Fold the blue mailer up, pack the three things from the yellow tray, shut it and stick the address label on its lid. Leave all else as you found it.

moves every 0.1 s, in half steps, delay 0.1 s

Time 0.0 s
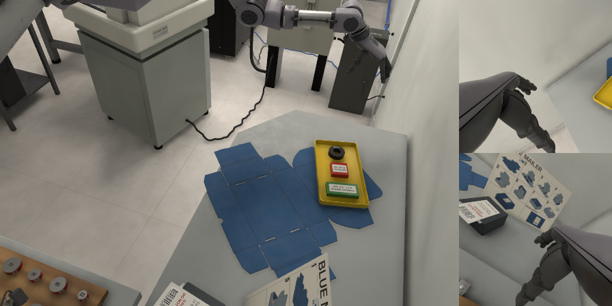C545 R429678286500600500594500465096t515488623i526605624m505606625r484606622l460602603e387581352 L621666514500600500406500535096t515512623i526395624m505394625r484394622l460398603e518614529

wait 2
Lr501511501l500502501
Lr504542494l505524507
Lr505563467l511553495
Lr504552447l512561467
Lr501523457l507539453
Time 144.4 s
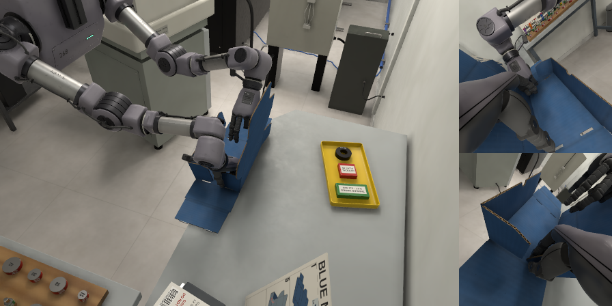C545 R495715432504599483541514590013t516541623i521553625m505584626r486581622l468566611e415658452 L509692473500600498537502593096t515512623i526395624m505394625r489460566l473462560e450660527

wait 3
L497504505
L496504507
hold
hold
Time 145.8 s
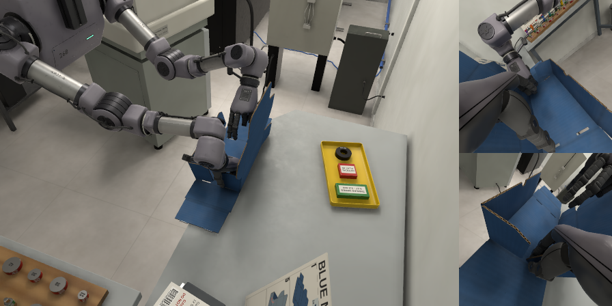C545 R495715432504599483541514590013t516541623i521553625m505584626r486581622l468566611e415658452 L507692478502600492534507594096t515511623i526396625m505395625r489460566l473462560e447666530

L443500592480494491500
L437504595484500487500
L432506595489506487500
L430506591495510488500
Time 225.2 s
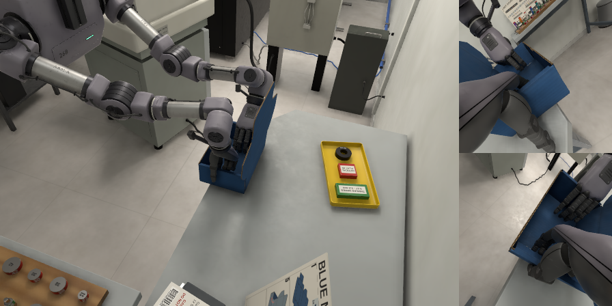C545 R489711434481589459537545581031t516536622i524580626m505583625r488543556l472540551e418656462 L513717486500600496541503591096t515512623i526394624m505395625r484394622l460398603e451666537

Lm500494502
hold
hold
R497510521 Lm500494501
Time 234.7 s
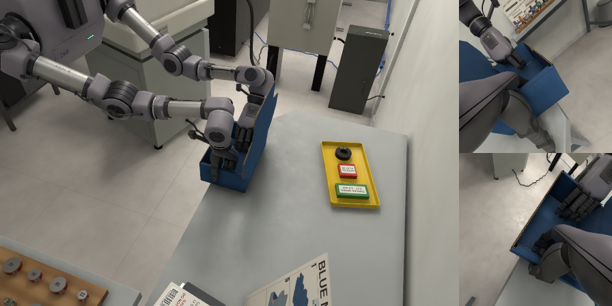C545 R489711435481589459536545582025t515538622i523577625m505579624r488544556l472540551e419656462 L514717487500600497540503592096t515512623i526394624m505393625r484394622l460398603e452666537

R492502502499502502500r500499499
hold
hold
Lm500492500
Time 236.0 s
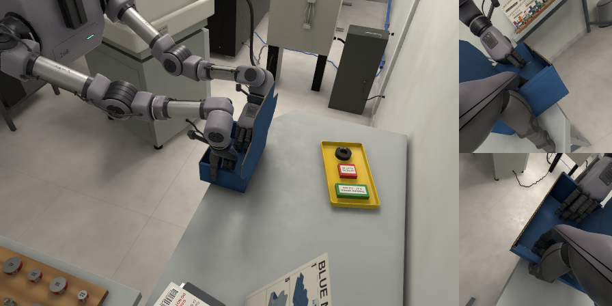C545 R489711435481590460536544582023t515539622i523576626m505578624r488544557l472540551e418656462 L514717487500600497540503592096t515512623i526394624m505391625r484394622l460398603e452666537

R493496501526504489500t500499500i500501500m500501500r500500501 Lm500499502
R493494501532504488500m500502500r500499500 Lm500500502
R494494499529502489500t500502499i500502500m500503500r500500499 Lm500501502
R494500499510502494500t500504499i500501500r500500499
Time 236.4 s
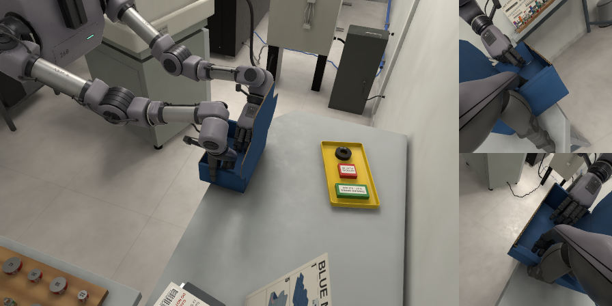C545 R489710436488596475539528588030t515533624i523577626m505578624r488545557l472540551e416659458 L514717487500600497540503592096t515512623i526394624m505390624r484394622l460398603e451666537

R496506503491502504500t501505498i500501500 Lm500502503
R496510507481502510500t501505498m500501500 Lm500502503
R496512507481500510500t501506498
R496512507481500510500t501507498 Lm500503503
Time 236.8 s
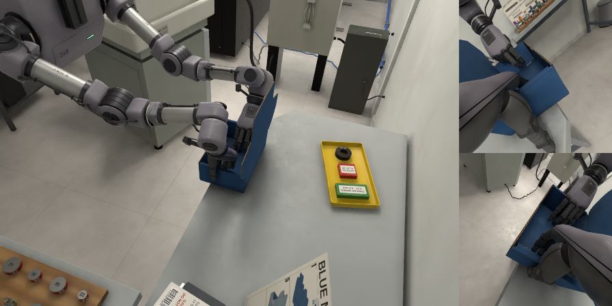C545 R489711436487595473539530587032t515532624i523579626m505580624r488545556l472540551e416659459 L514717487500600497540503591096t515512623i526394624m505391624r484394622l460398603e451666537

R496512507482500508500t501508498
R495512509482500508500t500509497 Lm500503503
R496512511484500509500
R498510512490498506500t500509498
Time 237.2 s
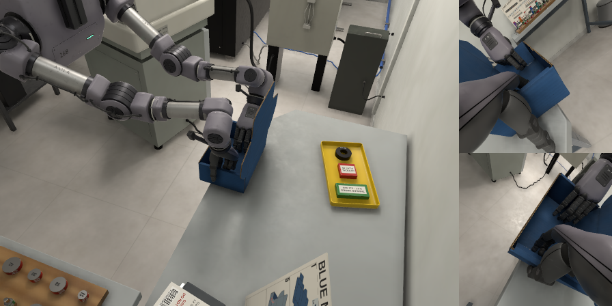C545 R489712436481590461537544582032t516533623i523579626m505581624r488545556l472540551e418656462 L514717486500600496540503591096t515512623i526394624m505393625r484394622l460398603e451666537

Rt500498501m500500501r501495510l501497508
Rt500501500i500496500m500497501r501496509
Rt500508498i500494499m500495500r500498504l500499504
Rt501520494i499492499m500492499r500500497l500501498
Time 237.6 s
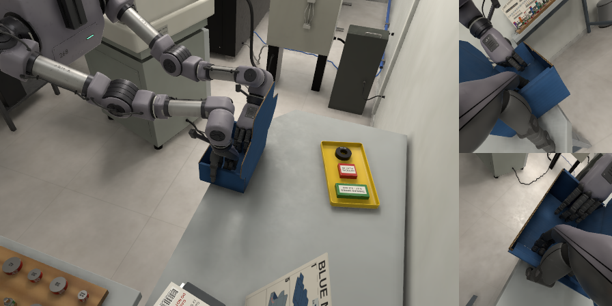C545 R490712436480589458536547581038t516527624i523579625m505581625r489540564l473537557e419655463 L514717486500600496540503591096t515512623i526394624m505394625r484394622l460398603e451666537

R494506511t502529490i499489498m500488497r500500497
Rm500488497r500500497l500500498
Rt501522492i499490498m500489497r500500497l500500498
Rt501519493r500501497l500501498 Lm500500503
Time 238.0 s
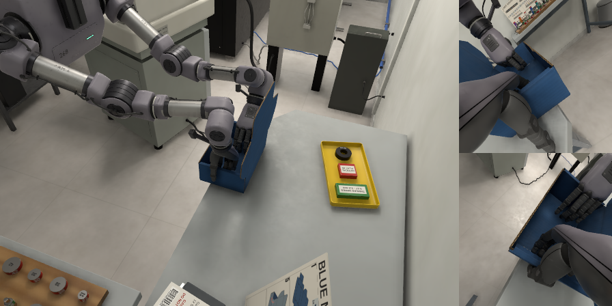C545 R489712435480589458536546581025t516535621i523574625m505576624r489541561l473538555e419655463 L514717486500600496540504591096t515512623i526394624m505394625r484394622l460398603e451666537

Rr500501497l500501498
Rm500493499l500501498
R498506517r500501498l500501498
Lm500499502
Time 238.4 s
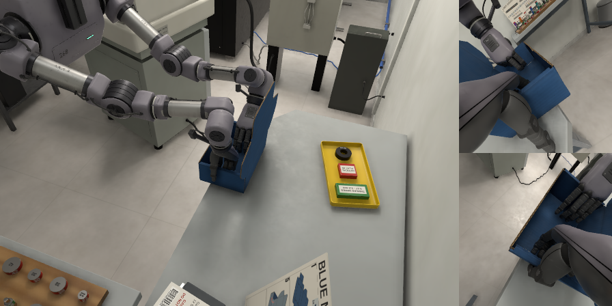C545 R489712435480589458536546581022t516535621i523572624m505574624r488542557l472539552e419655463 L514717486500600496541504591096t515512623i526394624m505395626r484394622l460398603e451666537

Rr500501499l500501499
Rt500519493
hold
Lm500498502
hold
R497506514496500503500
R496504511498500504500 Lm500498501
R493502508498500504500i500495500
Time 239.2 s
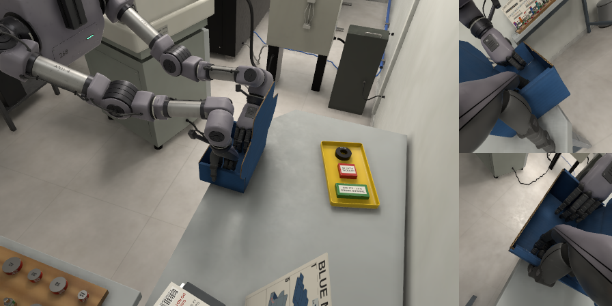C545 R489712435481589458537546581022t516535621i523571624m505574624r488543556l472540551e419656463 L514717486500600496540504591096t515512623i526394624m505394626r484394622l460398603e451666537

R493502505499500502500
R493500505
R494500503m500493498
R495500502499500502500 Lm500501503
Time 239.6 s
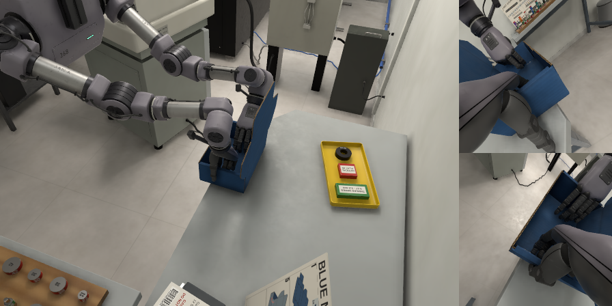C545 R489712435481590460537545582021t515537621i523572625m505573624r488543556l472540551e418657463 L514717486500600496540503591096t515512623i526394624m505392624r484394622l460398603e451666537

Ri500494499
R495500502499500502500t502519493i500491498m500491497 Lm500502503
Rt502521492i500490497m500489497
Ri500490498m500490497 Lm500503503
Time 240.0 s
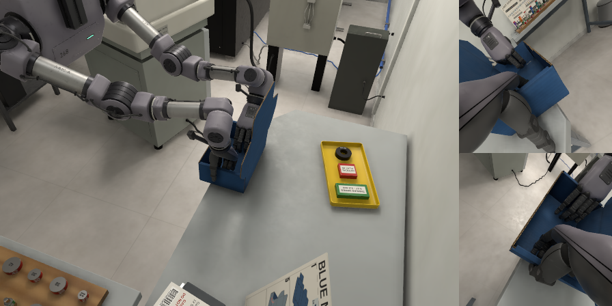C545 R489711435481590460536544582019t515538621i523570625m505572624r488544556l472540551e418656462 L514717486500600497540503591096t515512623i526394624m505392625r484394622l460398603e451666537

R495500502t502521492i500493499
Ri500496500m500496499 Lm500503503
Rt503521491i500496499 Lm500503503
Rt503520492m500499500 Lm500503503
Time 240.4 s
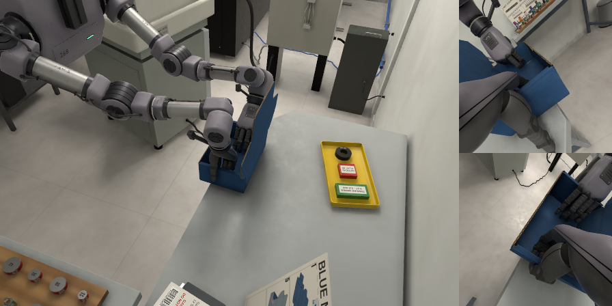C545 R489711435481589460536545582011t515539622i522565624m505565622r488544556l472540551e418656462 L514717486500600496540503591096t515512623i526394624m505392625r484394622l460398603e451666537

Ri500497499 Lm500503503
Lm500504503
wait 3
Lm500504503
Ri500498499
hold
Lm500505503
hold
hold
R495500502512502495500
R493496501521502491500t503520491
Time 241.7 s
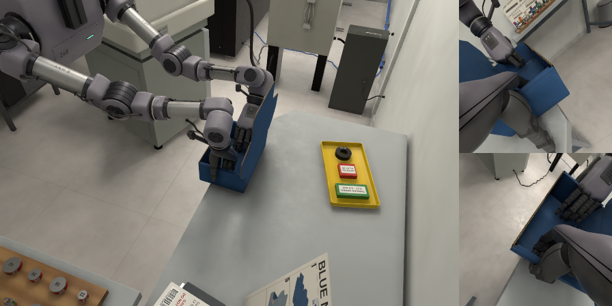C545 R489711435481590460536544583011t515539622i522564623m505565622r488544556l472540551e418656462 L514717486500600496540503591096t515512623i526394624m505393625r484394622l460398603e451666537

R492496498525504488500t503522490m500499500
R492496493526504489500t503524489i501499500
R493496492526504489500t503525488i501499500r500499499 Lm500506503
R492498489525504488500t503525489i501499500 Lm500508503
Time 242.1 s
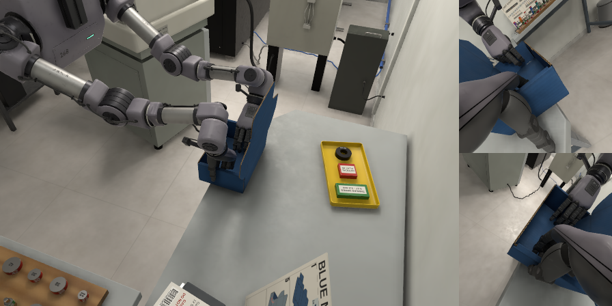C545 R488711436488596476537527589016t514534624i522565624m505565623r488545558l472540551e416659458 L514717486500600496540503591096t515512623i526394624m505391625r484394622l460398603e451666537

R493500487525504488500t503527488i501499500r500499499 Lm500509503
R493502487526504489500 Lm500511503
R492508486526506489500r500498499
R492514486523506492500i501498500r500498499 Lm500513504
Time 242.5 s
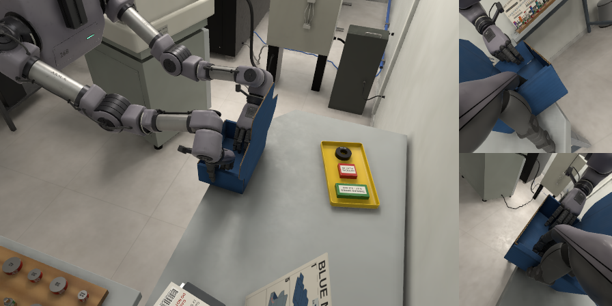C545 R489710436496599490538511592021t515530625i522566624m505566623r488546559l472540551e414661453 L514717486500600496540503592096t515512623i526394624m505389624r484394622l460398603e451666536

R492516486516506495500t503531487i500493498m500497499 Lm500515504
Rr500499499 Lm500516504
R489518487 Lm500517504
Lm500518504
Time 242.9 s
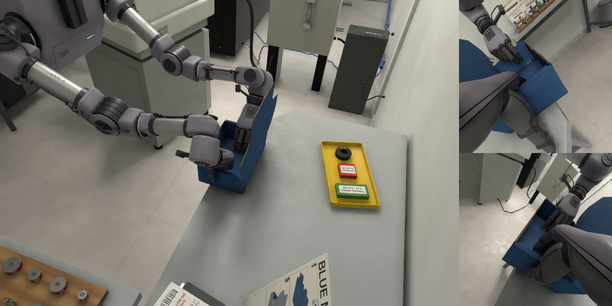C545 R489710436499600495538505592021t515528625i522564623m505564622r488547560l472540551e412663451 L514717486500600496540503592096t515513623i526394624m505388624r484394622l460398603e451666536

Rr500498499 Lm500519504
Rt503529489i500498499m500501500 Lm500520504
Rt502525492i500501500m500503501 Lm500520504
R490520490t501521493i500502500m500504501 Lm500521504
Rt501519495i500502501m500505502 Lm500522504
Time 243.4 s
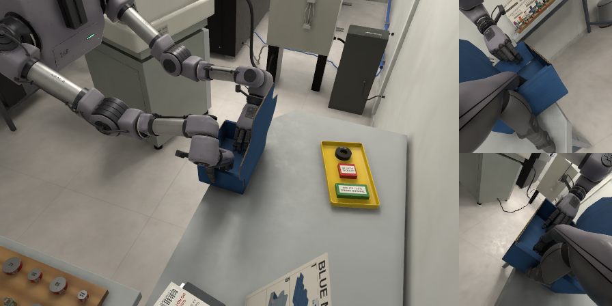C545 R489710436500600495538504592022t516528625i522564623m505565622r488547560l472540551e412663451 L514717486500600496540503592096t515513623i526395624m505389624r484394622l460398603e451666536

Rt501517495i500502501m500504501 Lt500499501m500522504
Rt501516496i500502501m500503501 Lm500523504
Rt500515496i500502500m500502500 Lm500523504
Rm500502500 Lt500498501m500524504
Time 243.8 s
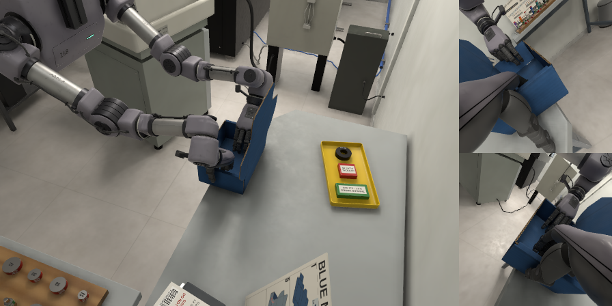C545 R489710436500600496538504592027t516527625i522567624m505570624r488547560l472540551e412663451 L513717486500600496540504592096t515513623i526395624m505390624r484394622l460398603e451666536

Rt500514496 Lt500499501
Lm500525503
hold
Rt500514497 Lm500526503
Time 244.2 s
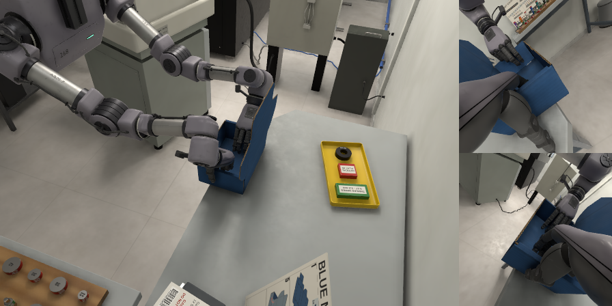C545 R489710436500600496539503592029t516526625i523569624m505572624r488546560l472540551e412663451 L513717485500600496540504591096t515512623i526395624m505391625r484394622l460398603e451666536

hold
R489520487510506503500i500500501m500501500
R487522486 Lm500526503
R487522486510504503500t500514497 Lm500527503
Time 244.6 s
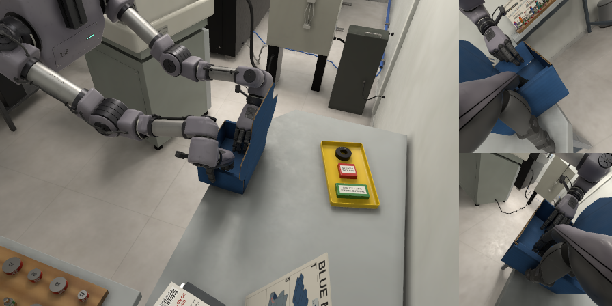C545 R489710436501600498539502592031t516526625i523570625m505573624r488546560l472540551e412663451 L513717485500600496540504591096t515512623i526395624m505391624r484394622l460398603e451666536

R487524486510504503500
Lm500528503
hold
hold
R488518489498506508500t500507499r500499500 Lm500529503
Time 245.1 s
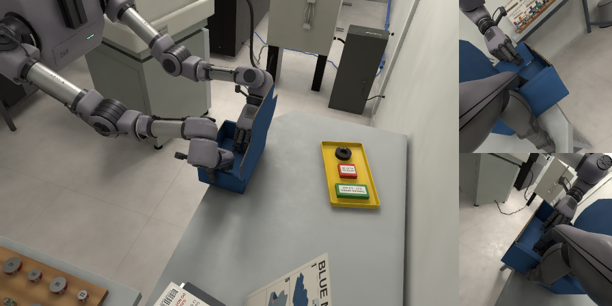C545 R489710436502600499539500592031t516525625i523570625m505573624r488546560l472540551e412664450 L513717485500600496540504591096t515512623i526395624m505392625r484394622l460398603e451666536

R489514494488506514500t500499500i500499500r500500501 Lt500500499
R492508498482504515500i500501500m500501500r500500501 Lt500500499
R494504503481502515500r500500501 Lt500501500
R496504507482502513500t500498500i500502500m500502500r500500499
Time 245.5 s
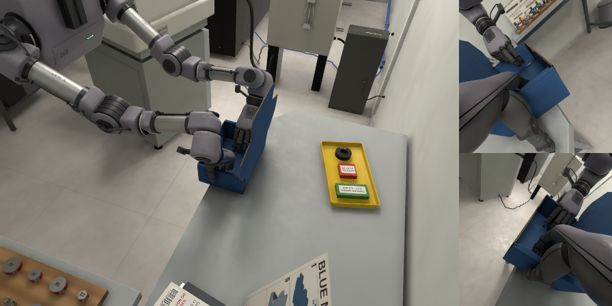C545 R489710436495599488540513591031t516526625i523571625m505573624r488547560l472540551e413662454 L513717485500600496541504591096t515512623i526395624m505394625r484394622l460398603e451666536

R499508511481502510500t500498500i500502500m500502500r500500499
R497512510481502510500t500496500i500503500m500503500 Lm500525503
R496512511481500510500i500503500m500501500 Lt500499500m500524503
R499510511481500510500
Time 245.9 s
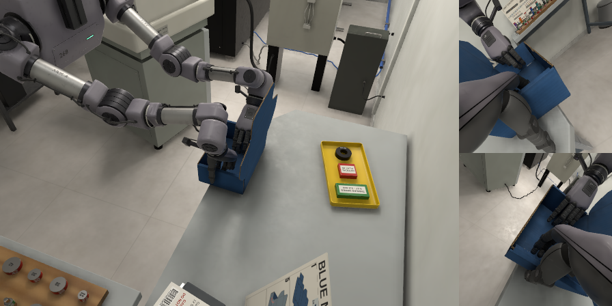C545 R489711436487596474539530587037t515523625i523574625m505576624r488547560l472540551e416659459 L513717484500600496541504591096t515513623i526395624m505395625r484394622l460398603e451666536

R498510512482500508500m500498500
R496510511483500507500 Lm500524503
R498510512485500507500t500502500m500498500 Lm500523503
Ri500498500m500498500
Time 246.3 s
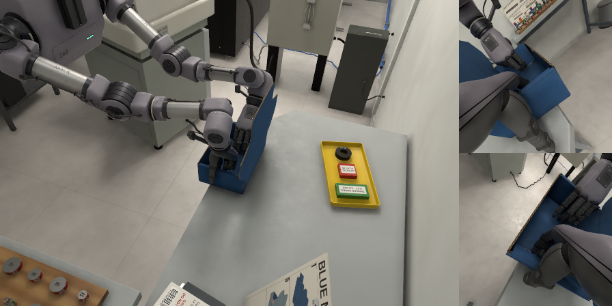C545 R489712436481590461537544582043t515518625i523576625m505575624r488547560l472540551e418656463 L513717484500600496541504591096t515512623i526395624m505396626r484394622l460398603e451666536

Rt500505499i500499500m500501501r501493506l501497508
Rt500510498i500497499m500499500 Lm500521502
Rt500516497i500495499m500497500r500496502l500499504
Rt500520496i499493499m500493498r500500497l500501498 Lm500520502
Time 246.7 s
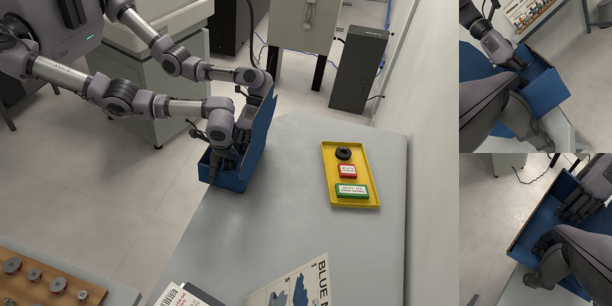C545 R489712436479588457536547580042t516518625i523574625m505575625r489541565l473537557e419655463 L513717484500600496541504591096t515512623i526395624m505396626r484394622l460398603e451666536

Ri500493499m500492498r500500497
Rt500508499i500495499r500500497l500500498 Lm500516503
Rt500501501i500499500m500498500r500500497l500500498 Lm500514503
Rt500507499i500494499m500492498l500501498 Lm500512504
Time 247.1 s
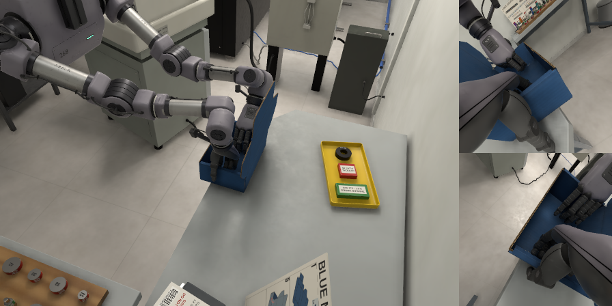C545 R490712436480588458536547581026t516530622i523570625m505572624r489540562l473538555e419655464 L513717485500600496541504591096t515512623i526395624m505400625r484394622l460398603e451666536

R493506508502498501500t501519494i499489497m500488496r500501497l500501498 Lm500511504
R493504508503498499500t502521493l500501498 Lm500510504
R495504509504500497500t502521493i499488497m500486495r500501498l500501498 Lm500509503
R496504511505502498500t501517495i499490497m500488496r500501498 Lm500507503
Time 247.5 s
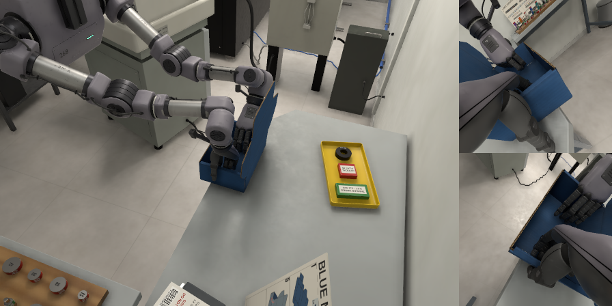C545 R489712436481589459536545582017t516534621i522565623m505567623r488541558l472539553e419655463 L513717485500600496541504591096t515512623i526395624m505400626r484394622l460398603e451666536

R496504511504500500500i499491498 Lm500506503
R496504511504500500500t502519494r500501499 Lm500505503
R496504511505500498500t502520494i500493499m500492498 Lm500503503
Rt502521493i500493498 Lm500502503
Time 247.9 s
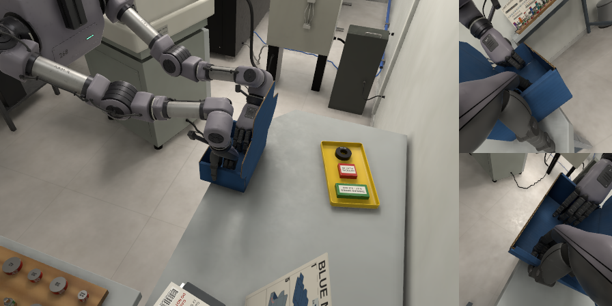C545 R489712436482591463537542583010t515535622i522559622m505560621r488543556l472540551e418656462 L513717485500600496541504591096t515512623i526395624m505400626r484394622l460398603e451666536

R497504514m500493498 Lm500501503
Rt502521492 Lm500500503
Rm500493497 Lm500500503
Lm500499502
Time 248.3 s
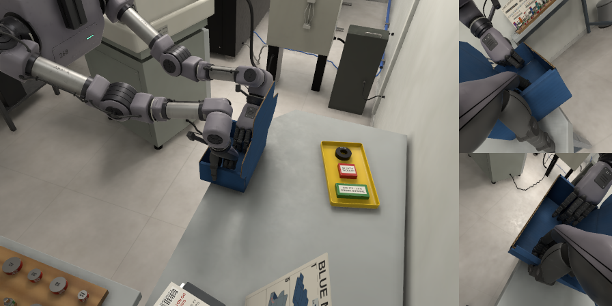C545 R489711436483592464537540584007t515535622i521557622m505558622r488543556l472540551e418657462 L513717485500600496541504591096t515512623i526395624m505398626r484394622l460398603e451666536

Lm500498502
Lm500498502
Lm500497502
hold
R498506512496500503500 Lm500496502
R496506511494500503500
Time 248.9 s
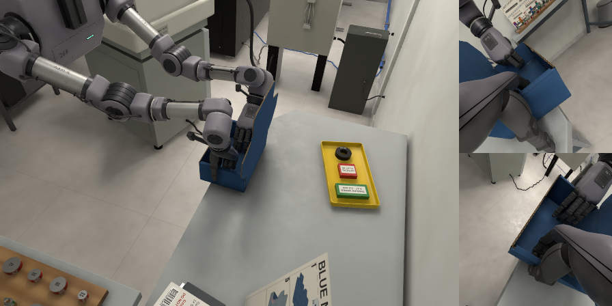C545 R489711436483592464537540584007t515535622i521557622m505558622r488543556l472540551e418657462 L514717486500600496541503591096t515512623i526395624m505396626r484394622l460398603e451666537

R496508511494500503500 Lm500496502
R496508511494500503500 Lm500496502
R494508511494500503500 Lm500496501
R495508509493500505500 Lm500495501
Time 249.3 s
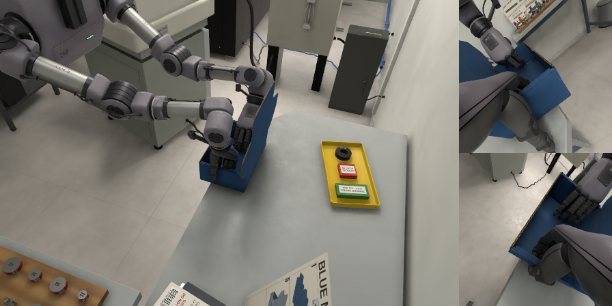C545 R489712436482590461537543583008t515535622i521557622m505559621r488543556l472540551e418656462 L514717486500600496541503591096t515512623i526395624m505396626r484394622l460398603e451666537

R495510509490500506500
Lm500495502
hold
R493508508493502505500
Lm500494501
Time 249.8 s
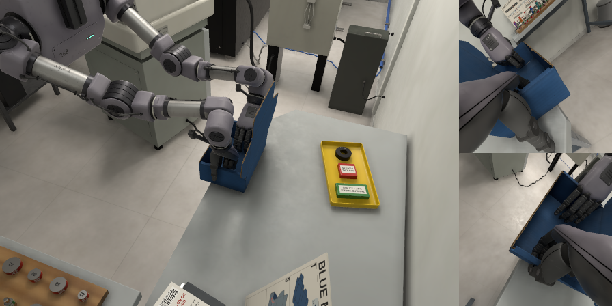C545 R489712436481590460536545582008t515536622i521558623m505560621r488543556l472540551e419656463 L514717486500600496540503591096t515512623i526395624m505395625r484394622l460398603e451666537

hold
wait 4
R493508508494500503500
R493506505
R492504502495502504500
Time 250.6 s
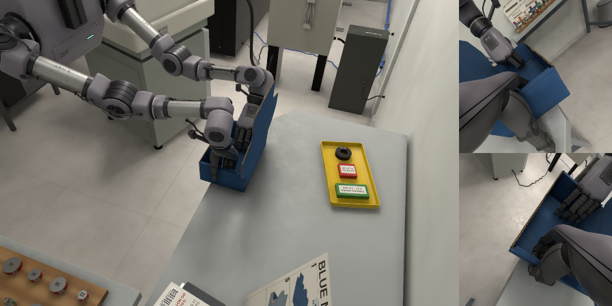C545 R489712436481590460536544582008t515536622i521558623m505560621r488543556l472540551e419656463 L514717487500600496540503591096t515512623i526395624m505394625r484394622l460398603e452666537

R490504501t502520493i500493498
R491502500496500503500 Lm500495501
R491502500
R490502497
